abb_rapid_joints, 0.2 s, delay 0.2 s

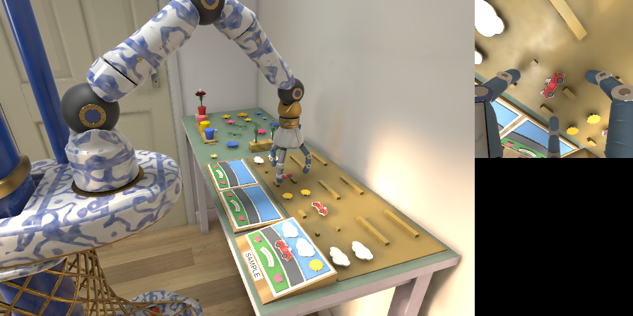R joints -11 47 -5 93 5 40 79, 560 68 28, -1 -1 -100, 27 -96 1, 106, tips 0 -63 147, 52 30 147, -52 30 147. Torso joints 528. Base. Camera 191 -660 470, 25 86 -44, 96 -29 -3
MoveAbsJ [-11.3,47.3,-4.7,93.0,4.6,40.3,78.6], vmax, fine, tool0;
g_MoveTo 106.3;
Set_thumb [0.0,-63.4,146.6];
Set_index [52.1,29.9,146.6];
Set_middle [-51.9,30.1,146.8];
Set_torso [528.1];
Set_base [0.0,0.0,0.0];

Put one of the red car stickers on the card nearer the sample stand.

g_MoveTo 76.7;
Set_thumb [0.0,-51.8,146.7];
Set_index [36.6,20.6,143.7];
Set_middle [-36.1,20.7,143.8];
Set_base [-0.1,-0.1,0.0];
